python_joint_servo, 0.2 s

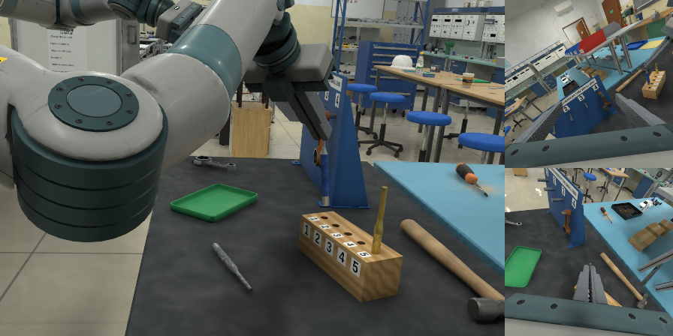R joints 67 24 -60 103 -128 73 16, 728 16 210, 53 47 -71, 75 -64 15, 3. L joints 53 80 -52 138 27 -48 -136, 620 335 317, 92 -24 -31, -34 -88 -34, 128. Torso joints 698. Camera 524 -754 374, 12 95 -28, 99 -11 6
right.servo_j([1.174, 0.422, -1.052, 1.796, -2.238, 1.266, 0.272])
right.gripper.move(0.003)
left.servo_j([0.929, 1.388, -0.911, 2.412, 0.472, -0.829, -2.382])
left.gripper.move(0.128)
torso.move(0.698)

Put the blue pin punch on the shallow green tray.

right.servo_j([1.232, 0.416, -1.164, 1.863, -2.262, 1.269, 0.033])
right.gripper.move(0.000)
